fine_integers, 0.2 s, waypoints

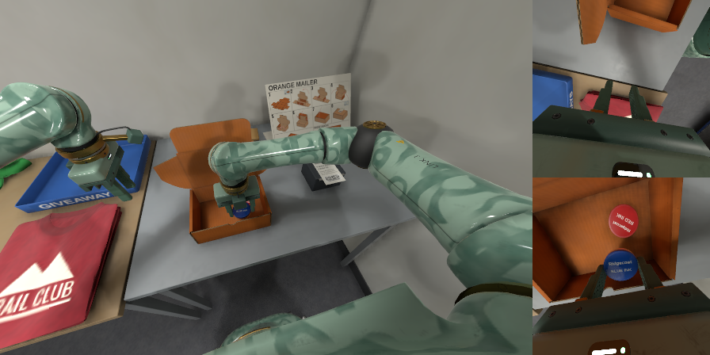R 437 -24 78, 1 -2 -100, -1 -100 2, 54. L 497 241 194, 0 1 -100, -100 -1 0, 30. Base. Head -16 49. Camera 149 -21 549, 63 -18 -76, -27 -96 0
43672,-2412,7811,31226,-97,82,5420,49749,24121,19439,-22242,22092,24,3027,0,0,0,-2722,8575

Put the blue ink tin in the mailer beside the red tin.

43573,-2570,3461,31225,-97,73,4670,49757,24099,19449,-22241,22092,29,3027,3,-1,1,-2720,8575
